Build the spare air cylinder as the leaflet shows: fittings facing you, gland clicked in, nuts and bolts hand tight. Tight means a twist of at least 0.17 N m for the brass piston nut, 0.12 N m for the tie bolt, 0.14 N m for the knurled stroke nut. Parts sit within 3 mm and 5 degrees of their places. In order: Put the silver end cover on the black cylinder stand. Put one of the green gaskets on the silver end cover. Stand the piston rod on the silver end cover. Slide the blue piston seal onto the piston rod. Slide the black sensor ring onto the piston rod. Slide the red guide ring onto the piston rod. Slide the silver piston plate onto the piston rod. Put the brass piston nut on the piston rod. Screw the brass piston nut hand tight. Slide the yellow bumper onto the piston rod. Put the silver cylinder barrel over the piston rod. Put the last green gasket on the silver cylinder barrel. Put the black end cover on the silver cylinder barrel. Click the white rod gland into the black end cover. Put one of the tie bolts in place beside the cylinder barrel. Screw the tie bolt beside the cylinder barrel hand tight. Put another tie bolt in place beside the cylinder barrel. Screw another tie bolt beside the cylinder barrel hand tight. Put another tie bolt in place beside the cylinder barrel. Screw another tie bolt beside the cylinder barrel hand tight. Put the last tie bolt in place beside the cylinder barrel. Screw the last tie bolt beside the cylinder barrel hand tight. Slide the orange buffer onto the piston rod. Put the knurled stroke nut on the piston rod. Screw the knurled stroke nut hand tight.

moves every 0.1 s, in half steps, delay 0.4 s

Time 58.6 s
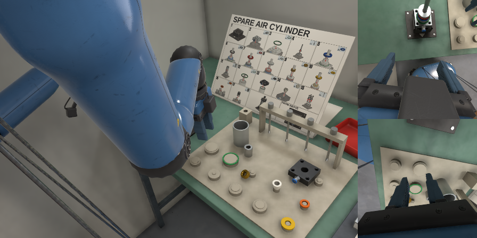C538 R502641400520598493536499593037e479576325 L442624420545587522545500411094e375573337

R556534438495464466500
R542528454498472478500
R525520469499482486500
R513510485
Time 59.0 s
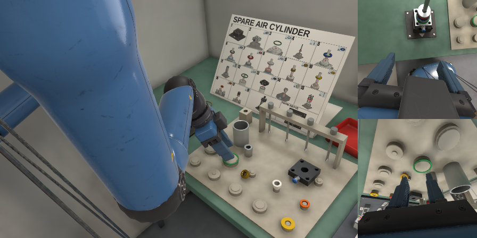C538 R516646384552586497500504600037e477580308 L442624420545587522545500411094e375573337

R504504496
hold
hold
R500510500504498496500
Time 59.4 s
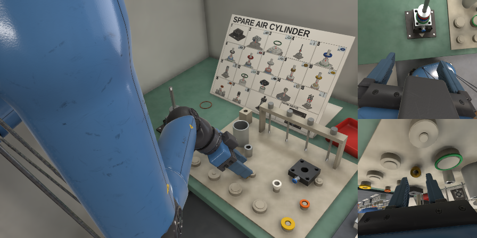C538 R522651377561579503487506599037e476580299 L442624420545587522545500411094e375573337

R500520502507496493500
R500524500
R500520500502500498480
hold
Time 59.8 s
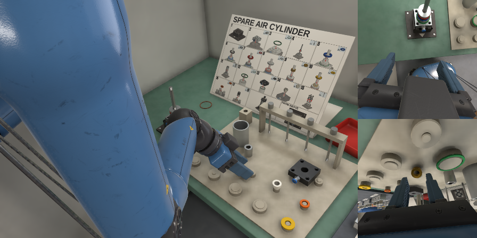C538 R522652377562578504486505599037e476580299 L442624420545587522545500411094e375572337

R500504500
hold
hold
hold
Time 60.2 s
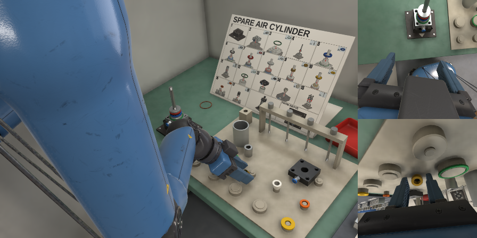C538 R522656377564577507486503599037e476580300 L442624420545587522545500411094e375572337

R498498500500498500500
R493484509500492502492
R486468521500482504500
R477464534497460506500
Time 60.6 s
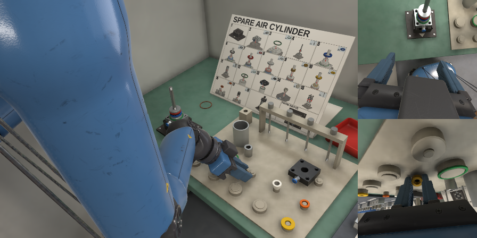C538 R522656377564577507485503599023e476580300 L442624420545587522545500411094e375572337

R470466543495440511500
R468470543493430513500
R470470539493426513500
R470470539493424511500
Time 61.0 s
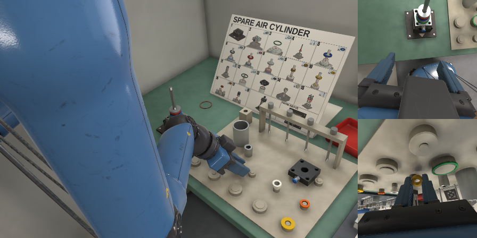C538 R519651381560579516469504595022e475580296 L442624420545587522545500411094e375573337

R467472537491424509500
R465472536489424507500
R465470536489424507500
R467470533488422505500
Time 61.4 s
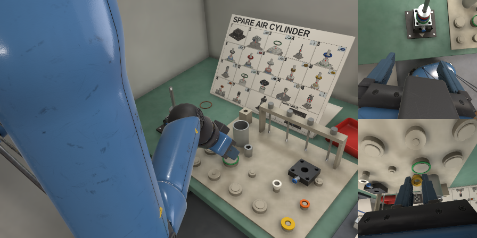C538 R512644390536585539424503565022e474580291 L442624420545587522545500411094e375573337

R469470531488422503500
R469472529488424501500
R468472527488424499500
R470470525488424497500
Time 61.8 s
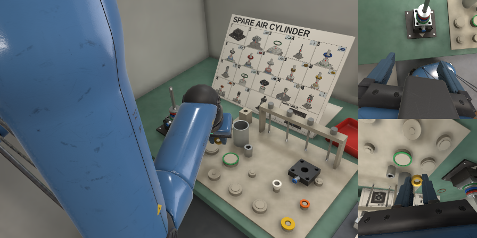C538 R505638398507590544401502512022e475580297 L442624420545587522545500411094e375572337

R472470527487424495500
R472470527489424493500
R474470525491424493500
R474470525493424491500
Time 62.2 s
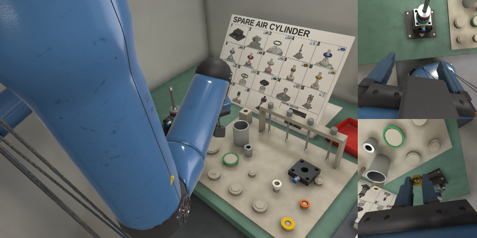C538 R498631404485593533410501456022e480580310 L442624420545587522545500411094e375572337

R476470526495424490500
R478470526495424488500
R478468526497424488500
R479468528501424488500
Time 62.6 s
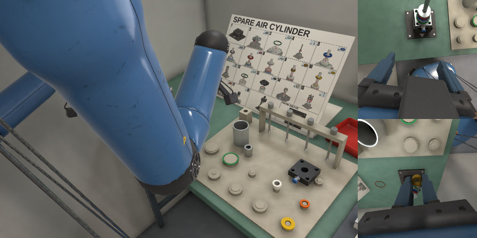C538 R492625410476596514449500414022e484576325 L442624420545587522545500411094e375572337

R481470528503426488500
R481470528503426490500
R479470530505424489500
R477472536507424489500
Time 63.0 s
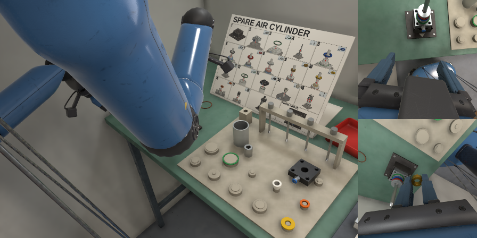C538 R488618416481598499505501400022e483571338 L442624420545587522545500411094e375572337

R476476541507426489500
R468482547509428491500
R463488552509434493500
R470494545508450495500
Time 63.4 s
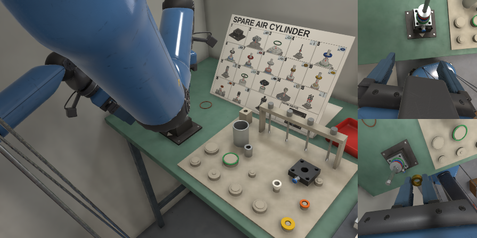C538 R483612423492600495559501419022e480566348 L442624420545587522545500411094e375572337

R479498532506466497500
R490500517504482500500
hold
R500498500
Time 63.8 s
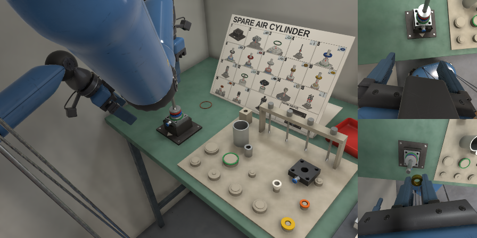C538 R476609433499600498590500456022e476561355 L442624420545587522545500411094e375572337

hold
R500502500
R498514500500500498500
R498528498
